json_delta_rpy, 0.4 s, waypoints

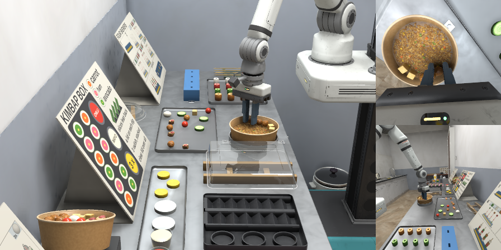R 392 377 60, 1 0 -100, 77 -64 0, 20. Base. Camera 558 1808 664, 2 -92 -40, -100 -2 0

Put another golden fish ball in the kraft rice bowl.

{"arm": {"position": {"x": -0.9, "y": -2.9, "z": -3.3}, "grip": 0.32}}
